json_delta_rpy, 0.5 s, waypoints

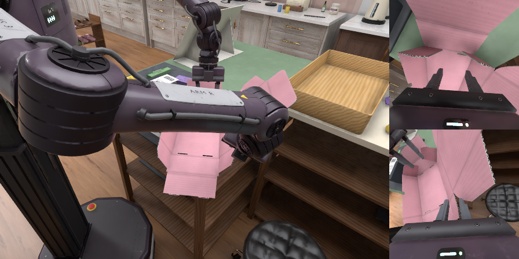R 575 -127 92, 1 68 -73, 84 -41 -36, 24. L 515 144 84, -2 -25 -97, 100 -6 0, 55. Base. Camera 417 -625 544, 6 79 -61, 100 -6 1

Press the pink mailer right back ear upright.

{"right": {"position": {"x": 69.6, "y": -6.3, "z": -17.0}, "rotation": {"roll": 1.5, "pitch": 2.1, "yaw": 0.9}, "grip": 0.00}, "left": {"position": {"x": -1.3, "y": -16.3, "z": -64.1}, "rotation": {"roll": -0.1, "pitch": 0.1, "yaw": 0.1}}, "base": {"forward": 0.1, "left": 0.3, "turn_left": 0.0}}
